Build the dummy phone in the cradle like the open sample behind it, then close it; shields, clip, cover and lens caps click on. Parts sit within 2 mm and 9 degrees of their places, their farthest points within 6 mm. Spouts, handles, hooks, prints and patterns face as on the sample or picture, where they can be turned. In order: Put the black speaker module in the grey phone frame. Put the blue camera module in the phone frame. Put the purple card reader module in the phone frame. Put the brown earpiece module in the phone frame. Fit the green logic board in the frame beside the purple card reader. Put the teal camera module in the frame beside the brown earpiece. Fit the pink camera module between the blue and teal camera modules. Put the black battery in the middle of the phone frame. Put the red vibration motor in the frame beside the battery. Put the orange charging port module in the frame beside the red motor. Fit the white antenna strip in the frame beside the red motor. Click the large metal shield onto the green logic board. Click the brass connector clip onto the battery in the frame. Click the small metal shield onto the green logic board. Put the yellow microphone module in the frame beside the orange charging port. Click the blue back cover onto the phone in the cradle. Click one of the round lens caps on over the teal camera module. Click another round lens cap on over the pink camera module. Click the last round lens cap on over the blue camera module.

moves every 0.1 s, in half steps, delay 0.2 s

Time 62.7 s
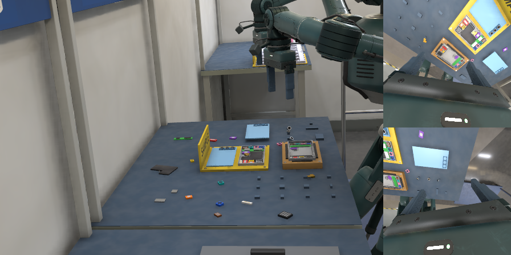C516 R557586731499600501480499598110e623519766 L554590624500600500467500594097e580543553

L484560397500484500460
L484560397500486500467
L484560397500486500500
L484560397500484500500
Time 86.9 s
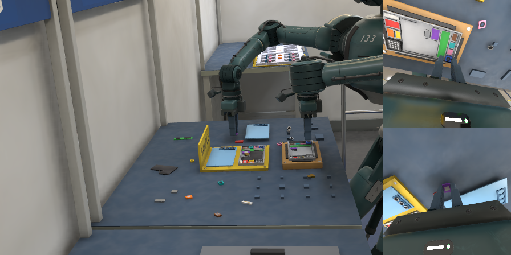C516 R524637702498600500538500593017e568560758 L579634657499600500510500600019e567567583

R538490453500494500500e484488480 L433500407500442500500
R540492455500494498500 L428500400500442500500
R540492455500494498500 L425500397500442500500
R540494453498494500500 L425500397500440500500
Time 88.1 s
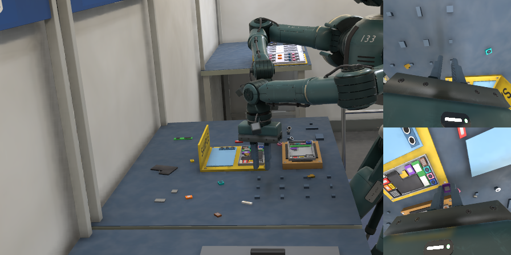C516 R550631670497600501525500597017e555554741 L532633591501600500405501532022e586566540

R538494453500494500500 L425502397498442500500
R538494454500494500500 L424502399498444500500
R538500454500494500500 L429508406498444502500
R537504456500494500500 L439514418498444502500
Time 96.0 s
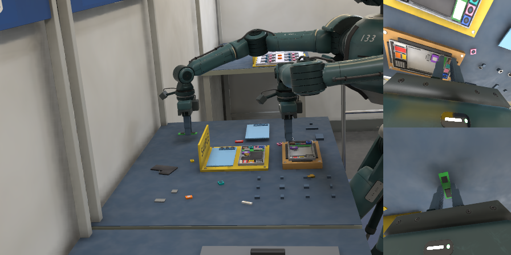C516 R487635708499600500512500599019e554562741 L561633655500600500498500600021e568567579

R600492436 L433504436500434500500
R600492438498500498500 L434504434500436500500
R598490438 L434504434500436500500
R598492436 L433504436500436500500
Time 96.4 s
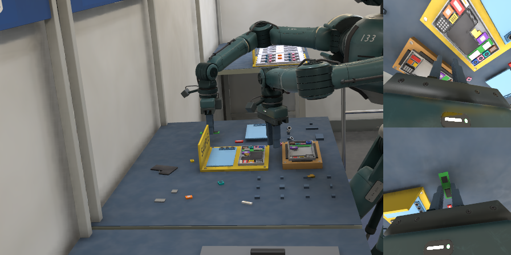C516 R505633696498600500513500599019e559559747 L549634643500600500457501590024e569568571

R598492438500502498500 L431504435500434500500
R600492438e492486488 L431504435500434500500
R600492438e485484475 L434504434500436502500
R598494438 L434504434498436502500
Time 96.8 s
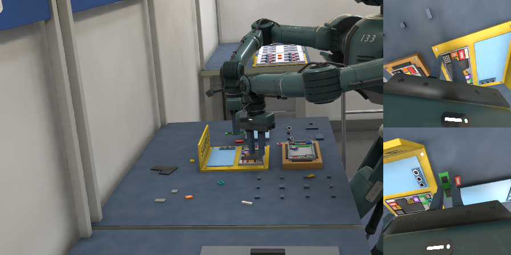C516 R527632683498600500514500599019e560557748 L534635628501600500419501558024e572568564

R598494438 L432504433498436500500
R598494440 L431506435500438500500
R597494442500502500500 L435508438500442502500
R593498443e468492426 L449512449500452502500
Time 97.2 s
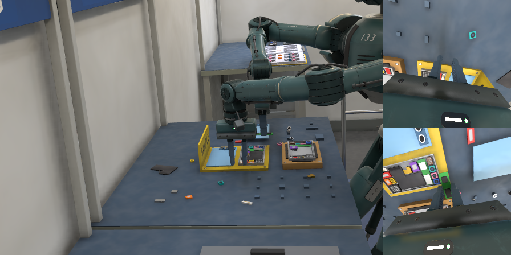C516 R551630668498600500514500599019e554554739 L517636611501600500400501507024e572569562

R584506449e471496421 L462514464500466500500
R560516463 L479514482500482500500
R537526477 L493512495
R516524489 L498508500
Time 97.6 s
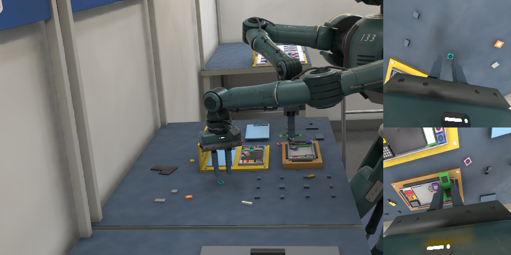C516 R568630657497600500514500599019e549553726 L508638602501600500403501476024e572571564

R505516497
hold
R498502502
hold
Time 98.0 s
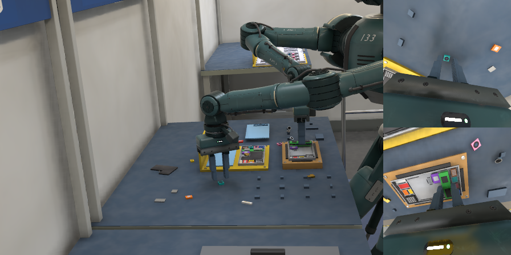C516 R573635654497600500515501599019e547557720 L507640601501600500404501473024e572572565

R500500500
R500502500 L500502500
R500506500 L502512500
R500508500 L502522500500498500500
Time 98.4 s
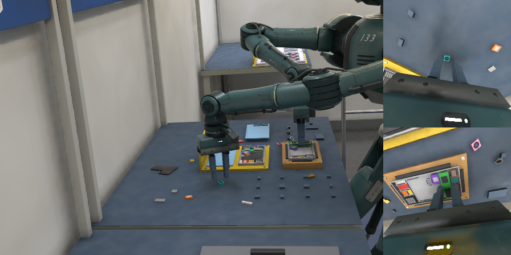C516 R573635654497600500515501599019e547557720 L507640601501600500404501474024e572572565

R500508500 L500518500
L500510500
hold
hold
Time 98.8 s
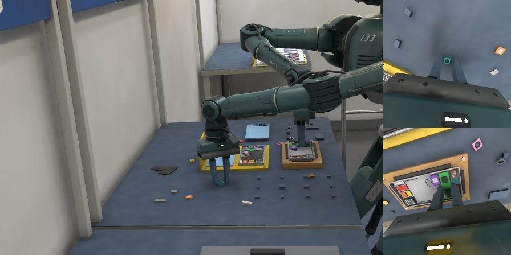C516 R573637654497600500515501599019e547558720 L507644601501600500404501473024e572574565

R500500500500500500510 L500500500500500500487
R500500500500500500505
hold
hold
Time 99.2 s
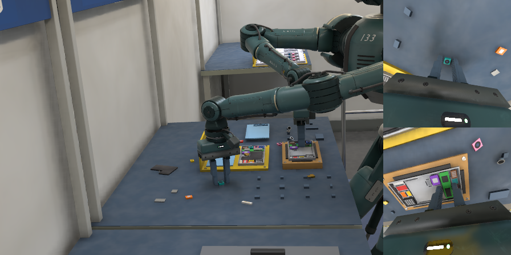C516 R573637654497600500515501599028e547558720 L507644601501600500404501473019e572574565

hold
L500500500500500500496
L500500500500500500505
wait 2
R500490500 L507490505
R499480504 L515478515500502500500
R495476525 L535476531500506500500
R486478550 L554480547500510500500
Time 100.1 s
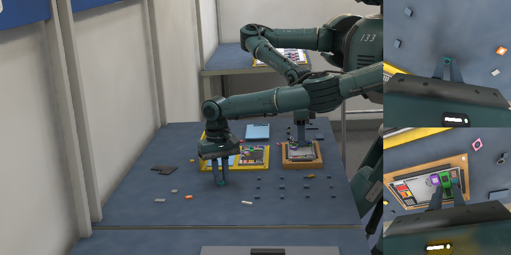C516 R573636654497600500515501599024e547557720 L508643601501600500404501473014e572574565

R479480575 L569482561500514500500
R473482593500502498500e557486615 L580484569500514500500
R472484598e572490620 L583486574500514500500
R472484598 L583486574500514498500
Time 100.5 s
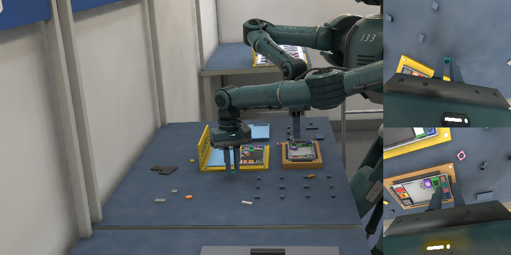C516 R570631664497600500515501599024e552554734 L518638611500600500402500480014e573571561

R470484600 L583486576500514498500
R470484600 L583486576500514498500e488484528
R470486600 L583486574500514500500e487484534
R468484600 L583486574500514500500
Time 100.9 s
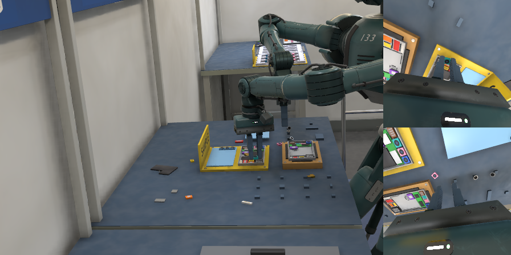C516 R564627686498600500516501599024e570555759 L536635628500600500400500490014e572569562

R468484600 L583488574500514498500
R469486596 L581488573500514498500
R476488579 L578492571500512500500
R482492558 L573500565500512500500
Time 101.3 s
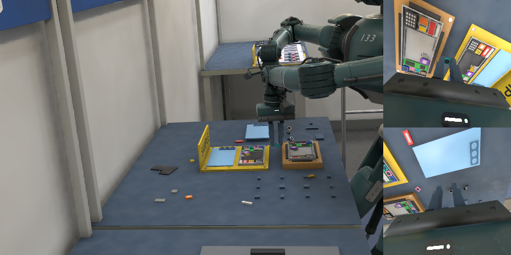C516 R558624708499600500516500599024e593562775 L555632644500600499400500501014e569566571

R487494534 L554512547500514500500
R492498519 L533522529500514500500
L516522513
R498500502500500502500 L505516505
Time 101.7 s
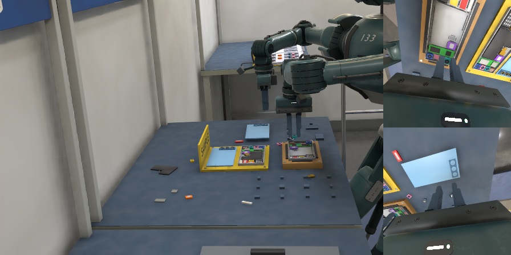C516 R554622722499600500516500599024e604566778 L570632658499600499401499511014e567567584

L500510500
hold
hold
hold
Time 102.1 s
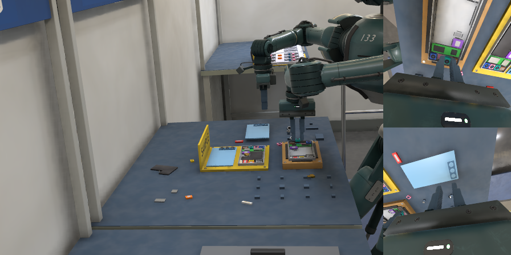C516 R554622723499600500516500599024e605566778 L572636660500600499401500514014e567569586

L498504500
L498510500
L500510500
L500506500500500500510
L500502500500500500505
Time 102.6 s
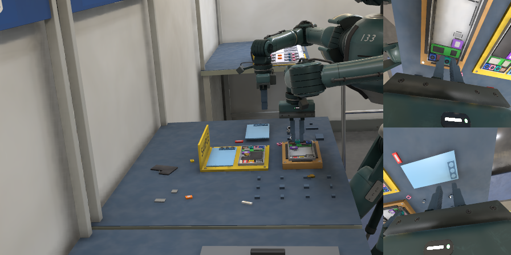C516 R553622723499600500516500599024e605566778 L572637660500600499401500514014e567570586

hold
hold
hold
hold
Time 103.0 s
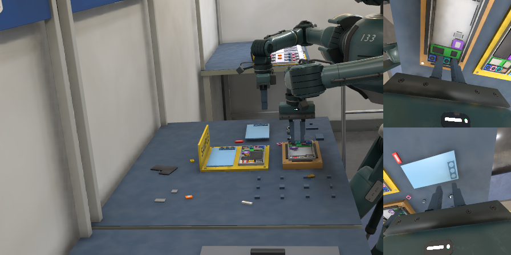C516 R553622723499600500516500599024e605566778 L572638660500600499401500514019e567570586

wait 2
L500490500
L500480500
L500476500
L500480500
L500488500
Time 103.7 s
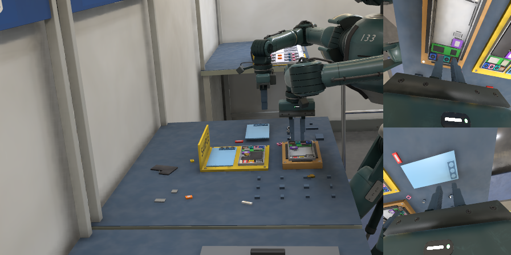C516 R553622723499600500516500599024e605566778 L572634660500600499401500514019e567568585

hold
hold
hold
B500501497
B500504489
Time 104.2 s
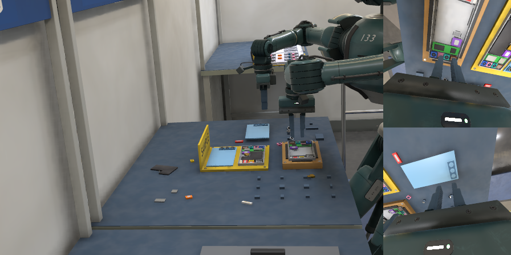C516 R553622723499600500516500599024e605566778 L572632660500600499401500514019e567567585

B500508477
B500512464
B501516453
B501519443
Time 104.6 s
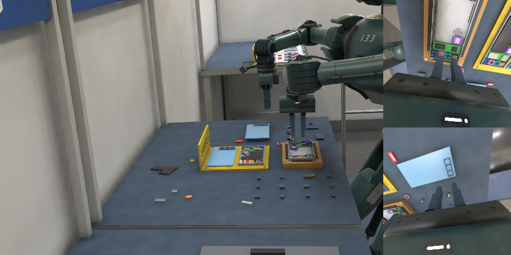C516 R559622725499600501522500598024e614566777 L573633662500600499402500521019e564567588

B501522436
B501524430
B502525426
B502525424
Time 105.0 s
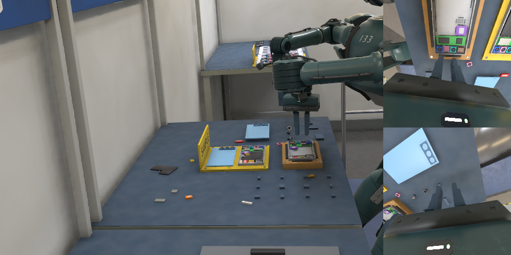C516 R574622730499600501538500593024e633566774 L577633665500600499407500536019e557567593

R500500500 B502525424
B502525426
B502523431
B501521438
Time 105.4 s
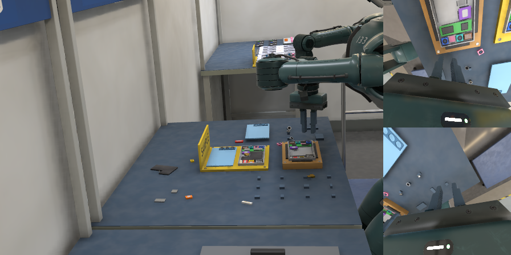C516 R598622734499600501560500580024e670566759 L585633670499600500419500559019e546567606

B501518446
B501515456
B500511467
B500507479
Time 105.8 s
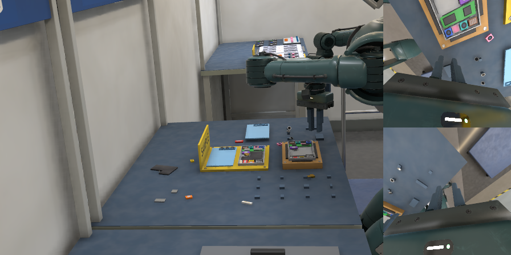C516 R614622732499600501573500569024e689566745 L590632672499600500431500572019e541567616

B500503491
hold
hold
hold
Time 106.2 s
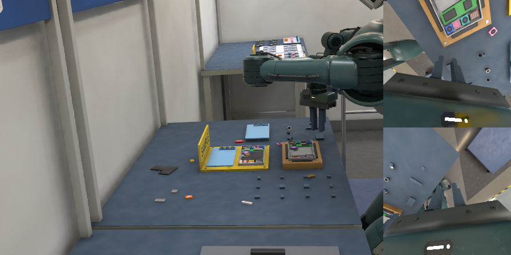C516 R617622732499600501575500566024e693566741 L591633672499600500433500575019e540567618

hold
R485504485500484500500 L481496494500484500500
R469508469500468500500 L457492487500468500500
R458510457500452500500 L432486480500462500500
R454510452500440500500 L416482475500460500540
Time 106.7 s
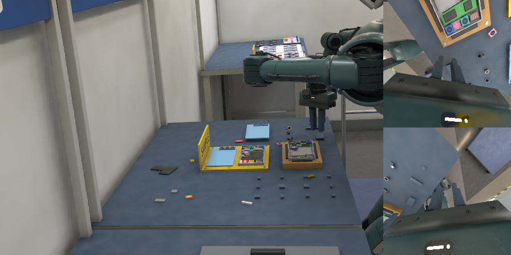C516 R615622730499600501570500572024e688564743 L588632671499600500427500569019e537567614

R451510452500432500500 L402480471500460500540
R450512450500428500500 L391478468500460500540
R450512450500426500500e415474515 L386478467500460500540
R451510452500426500500e413474508 L384476467500460500533
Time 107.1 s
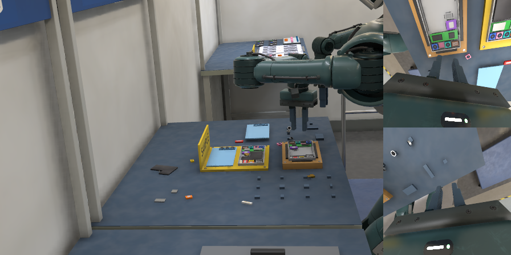C516 R606624721499600501537499593024e676560748 L572629666499600500412500547031e531565603

R451510452500426500500 L384476467500460500500
R451512452500426500500 L386478467500460500500
R449512453498428501500 L386478467500460500500
R449512453498428501500e414490485 L384478467498460501500
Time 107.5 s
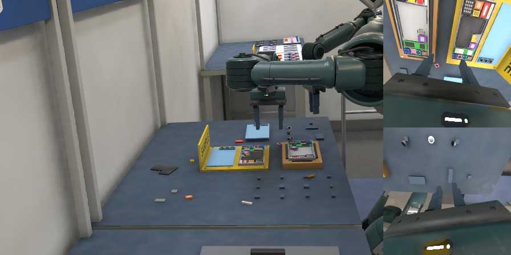C516 R594627708500600502474498596024e651555749 L543623658500600500401500514071e525562583

R450510450500426500500 L384476467498462501500
R448510451501426502500 L384476467500460500500
R449510453500426500500 L384478467500460500500
R449512453500426500500 L384478467498460501500
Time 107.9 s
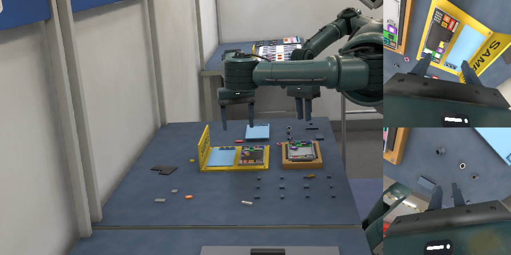C516 R584629699500600501431499573024e637554747 L521619651501600499401500488073e525560576

R451512452498426501500e433500468 L384478467499460503500
R451512452498426501500 L384480467501460502500
R449512453501432502500 L383486468501460502500
R449514453501440502500 L385500469499460503500
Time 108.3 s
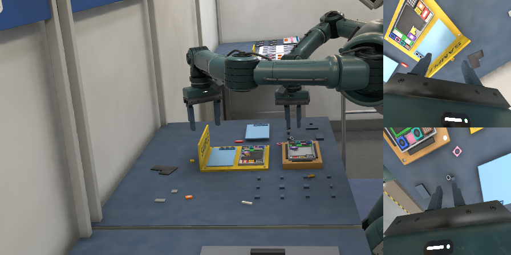C516 R571632686500600501402500518024e617555738 L493613642501600499411501455073e525559575

R457518459498452501500 L406540474498460501500
R467518468498464501500 L430578481498460501500
R481518483501480502500 L461600492499462503500
R493514495 L486602499499462503500
